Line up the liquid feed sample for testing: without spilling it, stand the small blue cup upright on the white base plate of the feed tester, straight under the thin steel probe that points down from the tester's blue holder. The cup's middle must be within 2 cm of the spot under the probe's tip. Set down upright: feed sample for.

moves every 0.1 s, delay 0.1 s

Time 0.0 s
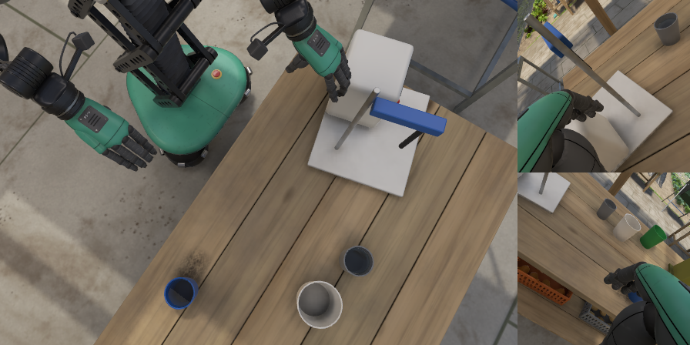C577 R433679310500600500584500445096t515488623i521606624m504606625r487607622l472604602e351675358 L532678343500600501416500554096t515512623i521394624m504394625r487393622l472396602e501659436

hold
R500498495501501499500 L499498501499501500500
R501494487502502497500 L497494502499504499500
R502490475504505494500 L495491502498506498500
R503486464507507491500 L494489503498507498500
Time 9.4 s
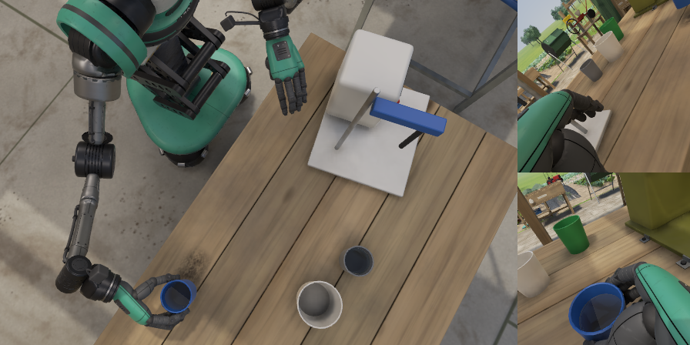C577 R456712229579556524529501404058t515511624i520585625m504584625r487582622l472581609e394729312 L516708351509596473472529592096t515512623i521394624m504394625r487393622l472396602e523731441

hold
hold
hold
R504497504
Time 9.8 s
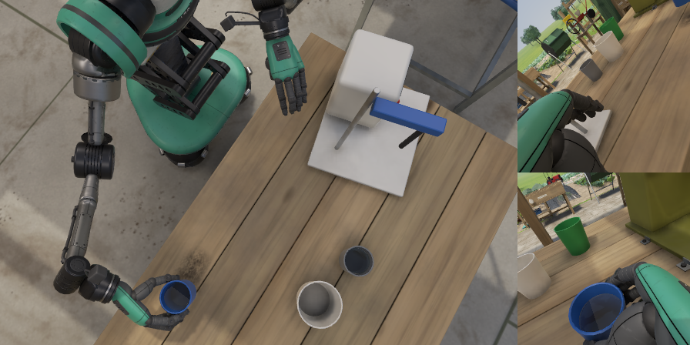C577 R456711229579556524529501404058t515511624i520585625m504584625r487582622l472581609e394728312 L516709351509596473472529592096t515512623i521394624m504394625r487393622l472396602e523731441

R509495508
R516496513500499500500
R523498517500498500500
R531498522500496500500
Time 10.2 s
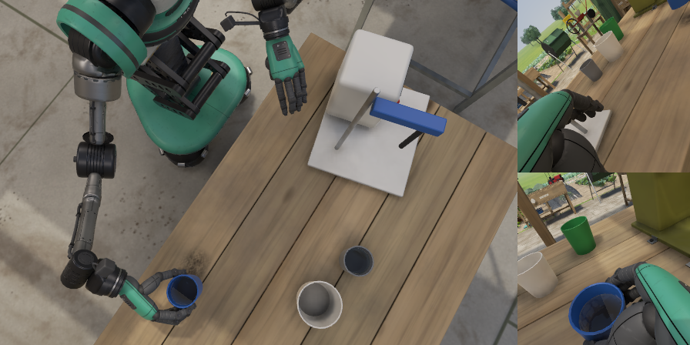C577 R461710233579556525530501405058t515511624i520585625m504584625r487582622l472581609e395729313 L516708351509596473472529592096t515512623i521394624m504394625r487393622l472396602e523731441

R537499527500495499500
R540499529500495499500
R541499530500494500500
R542499530500493500500
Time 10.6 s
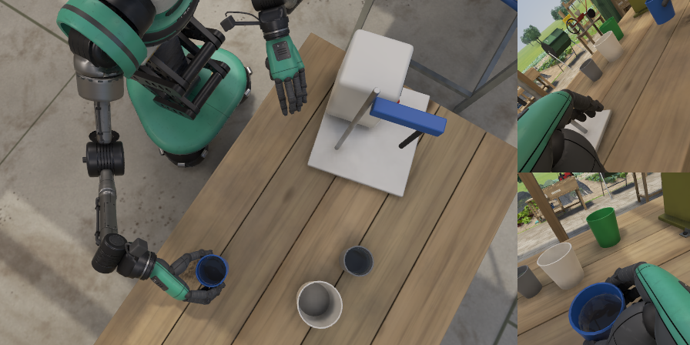C577 R477710244577556530536501407058t515511624i520585625m504584625r487582622l472581609e399732314 L516709351509596473472529592096t515512623i521394624m504394625r487393622l472396602e523731441

R542500530500493500500
R542499529500493500500
R543499529500493499500
R543499529500492499500
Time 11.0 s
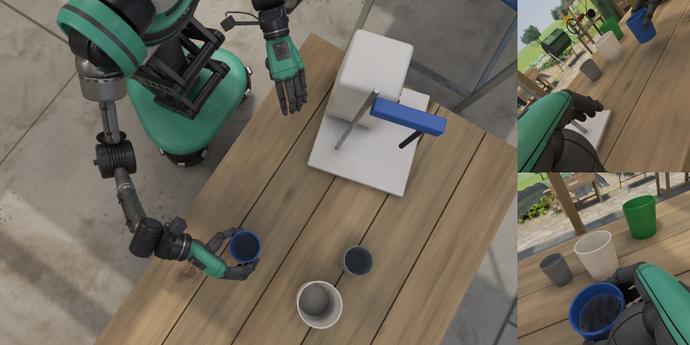C577 R496710257573556538546501411058t515511624i520585625m504584625r487582622l472581609e406734315 L516709351509596473472529592096t515512623i521394624m504394625r487393622l472396602e523731441

R543500528500492500500
R544499527500492500500
R544499527500492499500
R544499526500492499500
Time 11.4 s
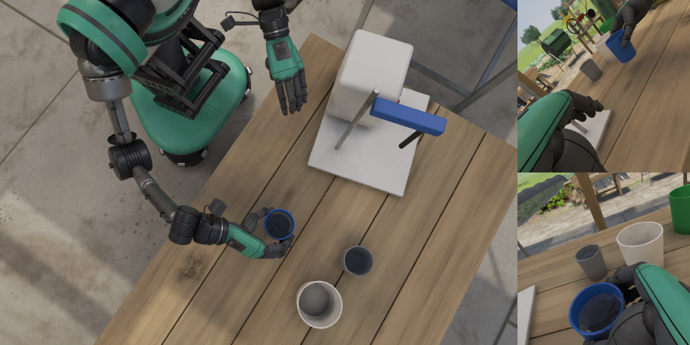C577 R515710269568556547557501418058t515511624i520585625m504584625r487582622l472581609e416733314 L516709351509596473472529592096t515512623i521394624m504394625r487393622l472396602e523731441

R545499526500492500500t500520497i501487499r501496499
R545499525500492500500
R545499524500492500500
R546499523500493500500t502522497i499487499m500494499r500497500l500499500
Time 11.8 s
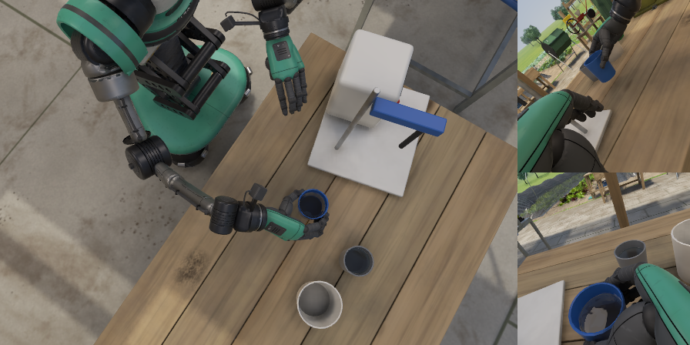C577 R535711280562556556566501425058t514511624i521584625m504584625r488582621l472581609e429730315 L516709351509596473472529592096t515512623i521394624m504394625r487393622l472396602e523731441

R546498523500493499500
R547499523500493499500
R547499522500493500500
R546500521499494500500
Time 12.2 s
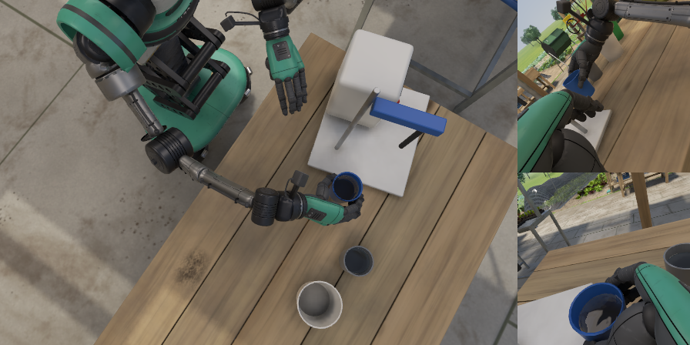C577 R555711290555556562575501433058t515511624i521584625m504584625r487582622l472580609e444723317 L516709351509596473472529592096t515512623i521394624m504394625r487393622l472396602e523731441

R543500521499495500500
R537501520500496499500
R529501518500497499500
R520502514500498500500
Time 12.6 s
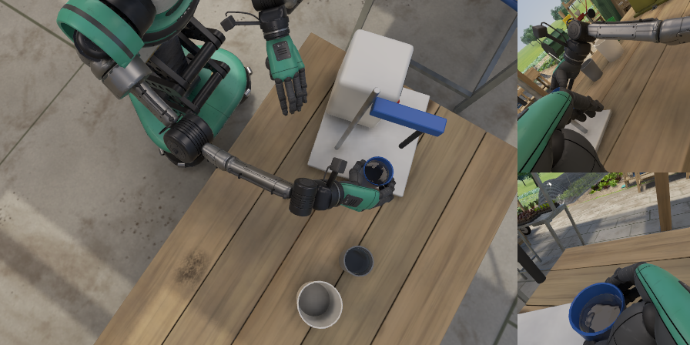C577 R572712299550556567580501440058t515511624i521584625m504584625r487582622l472580609e458712322 L516709351509596473472529592096t515512623i521394624m504394625r487393622l472396602e523731441

R512501511
R505500506
R501500502
hold
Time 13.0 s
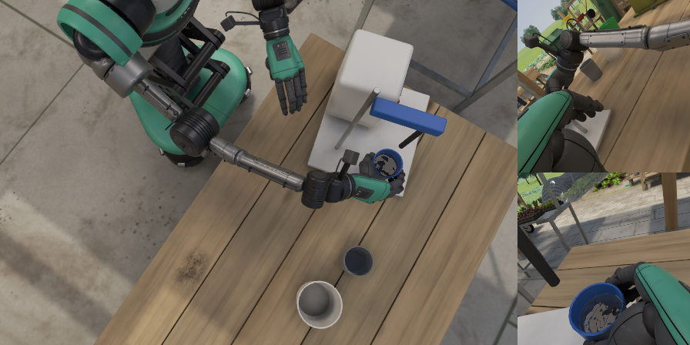C577 R577712303549556567581501441058t515511624i521584625m504584625r487582622l472580609e463709325 L516709351509596473472529592096t515512623i521394624m504394625r487393622l472396602e523731441

hold
hold
hold
hold
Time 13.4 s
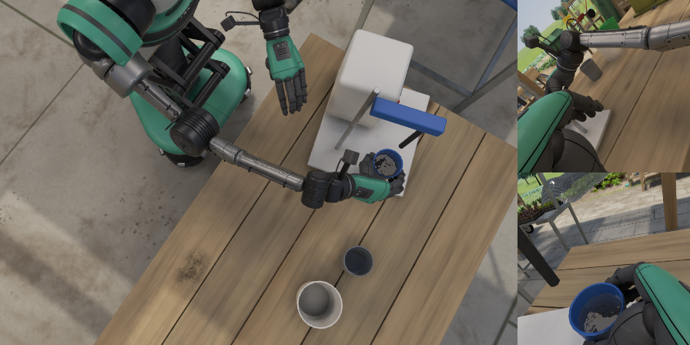C577 R577712303549556567581501441058t515511624i521584625m504584625r487582622l472580609e463709325 L516709351509596473472529592096t515512623i521394624m504394625r487393622l472396602e523731441

hold
hold
R502499504
R505501509
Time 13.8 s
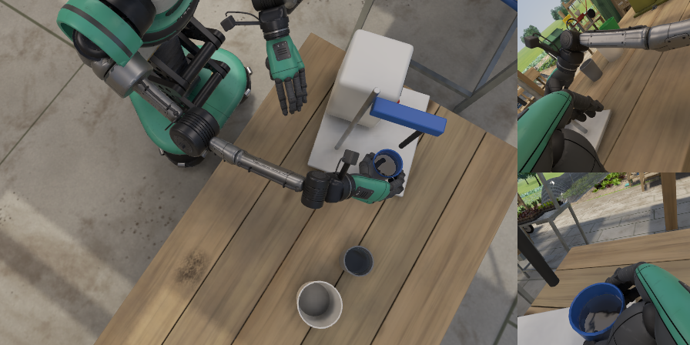C577 R577712303549556567580501441058t515511624i521584625m504584625r487582622l472580609e462709325 L516709351509596473472529592096t515512623i521394624m504394625r487393622l472396602e523731441

R509504515
R510507517
R508509513
R504510507
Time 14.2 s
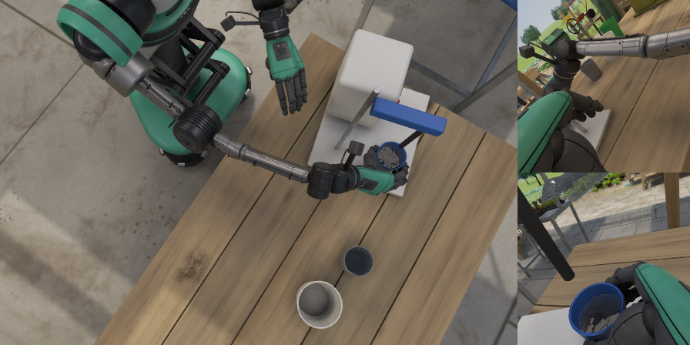C577 R581715309549556567581501441058t515511624i521584625m504584625r487582622l472580609e464710328 L516709351509596473472529592096t515512623i521394624m504394625r487393622l472396602e523731441

R501508504
R500506502
hold
R499501500
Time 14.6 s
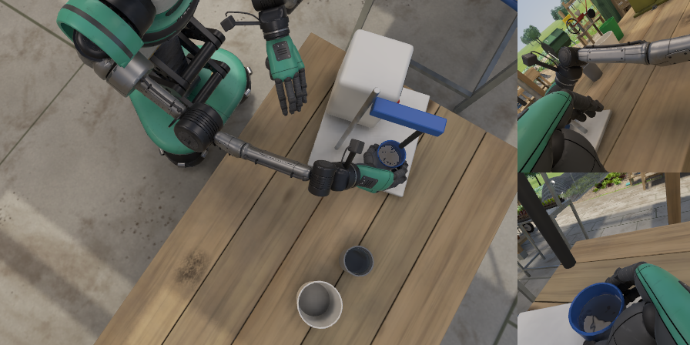C577 R582719311549556567581501441058t515511624i521584625m504584625r487582622l472580609e464712329 L516709351509596473472529592096t515512623i521394624m504394625r487393622l472396602e523731441

hold
hold
hold
R500500500i500488499
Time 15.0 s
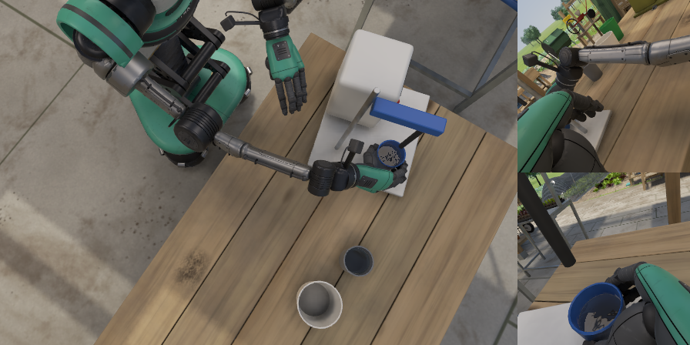C577 R582719311549556567581501441058t515511624i521584625m504584625r487582622l472580609e464712329 L516708351509596473472529592096t515512623i521394624m504394625r487393622l472396602e523731441

R500499500t500512500i500496501m500501500r500504501l500506499
Rt500492502i500506502m500513501r500516501l500514497
Rt500480500i500517500m500519500r500519501l500522494
Rt500475497i500520497m500519499r500516499
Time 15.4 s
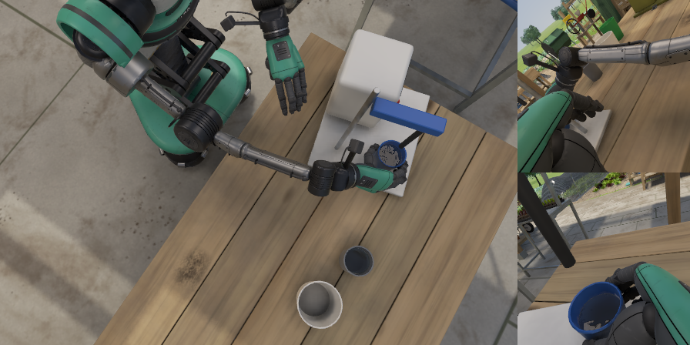C577 R582719310549556567580501441067t515508626i521589627m504591626r487592623l472590608e464712329 L516709351509596473472529592096t515512623i521394624m504394625r487393622l472396602e523731441

Rt500484497i500514497m500511499r500511498
Rr500506499l500503498
R500498500i500501500l500502499
R497495496
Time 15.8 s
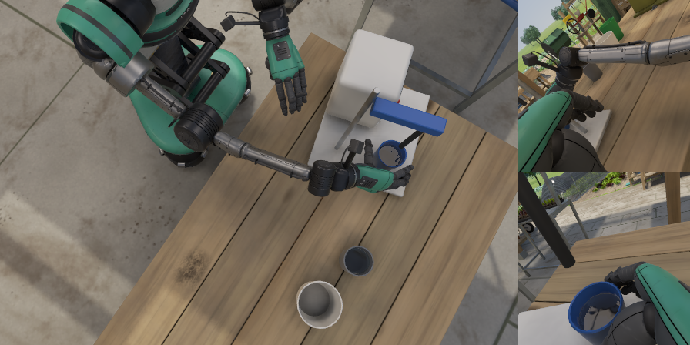C577 R582719311549556567580501441096t515488623i521607624m504606625r487607622l472602603e464712329 L516709351509596473472529592096t515512623i521394624m504394625r487393622l472396602e523731441

R494491492
R488486484
R484482478
R479481471
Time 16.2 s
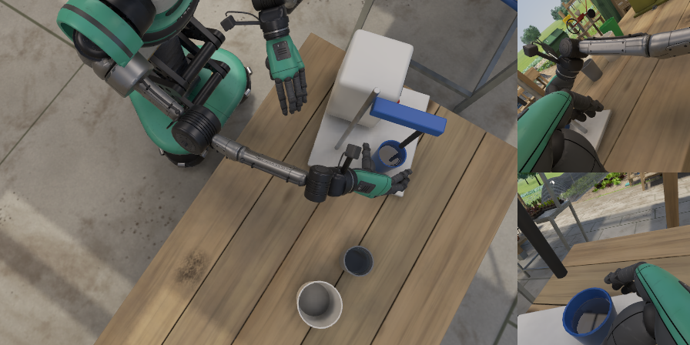C577 R578714306549556567580501441096t515488623i521606624m503606625r487607622l472604602e463711327 L516709351509596473472529592096t515512623i521394624m504394625r487393622l472396602e523731441

R477482468
R477486468
R479490472
R484493479
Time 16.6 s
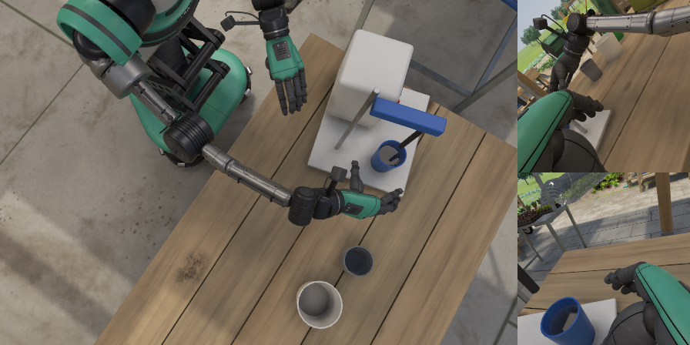C577 R569708292549556567580501441096t515488623i521606624m503606625r487607622l472604602e459707321 L516709351509596473472529592096t515512623i521394624m504394625r487393622l472396602e523731441

R490496486
R495498493
hold
hold
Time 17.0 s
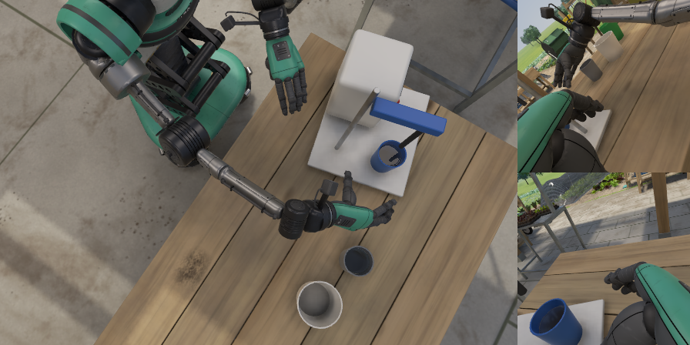C577 R565706287549556567581501441096t515488623i521606624m503606625r487607622l472604602e457705318 L516709351509596473472529592096t515512623i521394624m504394625r487393622l472396602e523731441

hold
hold
hold
hold
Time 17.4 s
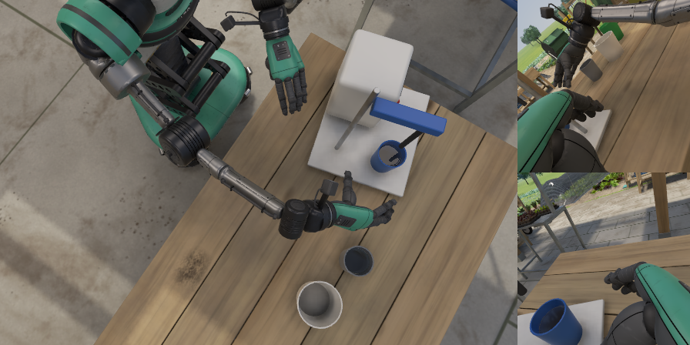C577 R565706287549556567580501441096t515488623i521606624m503606625r487607622l472604602e457705318 L516709351509596473472529592096t515512623i521394624m504394625r487393622l472396602e523731441

hold
hold
hold
hold
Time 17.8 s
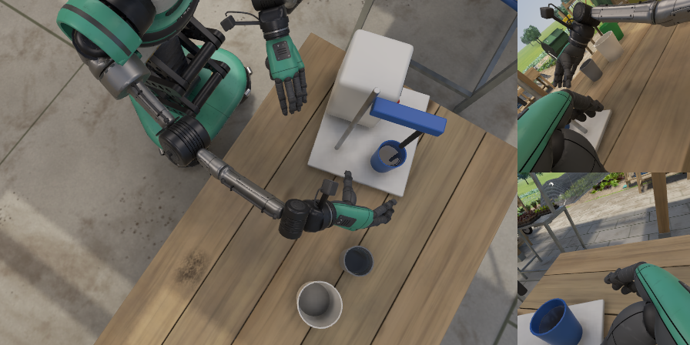C577 R565706287549556567580501441096t515488623i521606624m503606625r487607622l472604602e457705318 L516709351509596473472529592096t515512623i521394624m504394625r487393622l472396602e523731441

hold
hold
hold
hold
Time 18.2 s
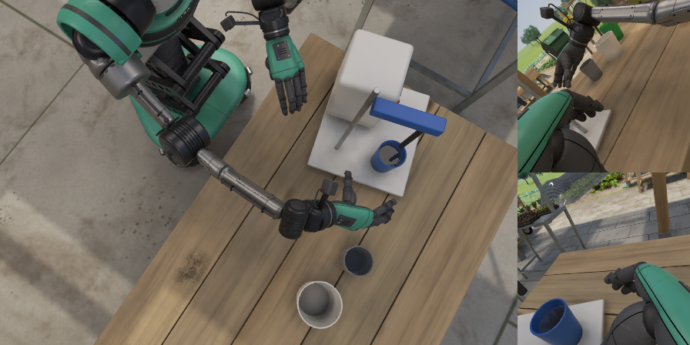C577 R565706287549556567581501441096t515488623i521606624m503606625r487607622l472604602e458705318 L516709351509596473472529592096t515512623i521394624m504394625r487393622l472396602e523731441

hold
hold
hold
hold
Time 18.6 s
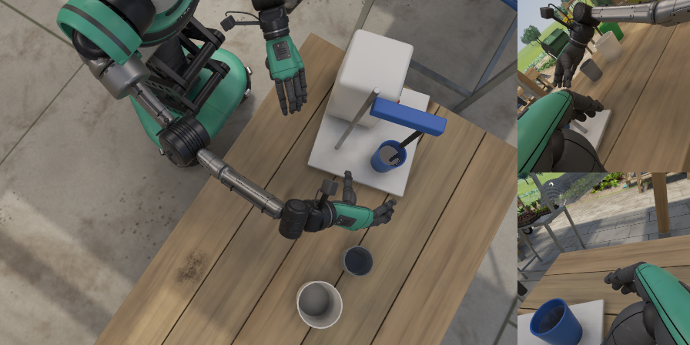C577 R565706287549556567581501441096t515488623i521606624m503606625r487607622l472604602e458705318 L516709351509596473472529592096t515512623i521394624m504394625r487393622l472396602e523731441

hold
hold
hold
hold
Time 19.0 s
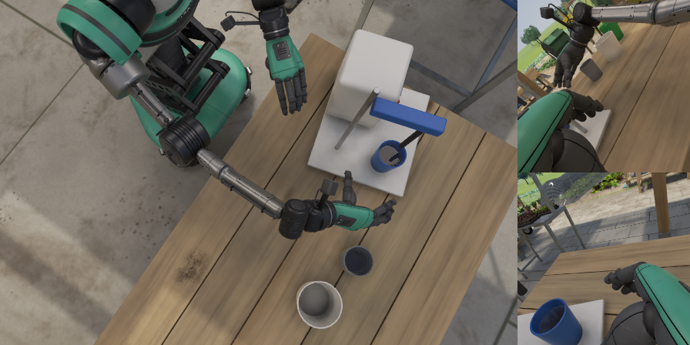C577 R565706287549556567581501441096t515488623i521606624m503606625r487607622l472604602e458705318 L516709351509596473472529592096t515512623i521394624m504394625r487393622l472396602e523731441

done
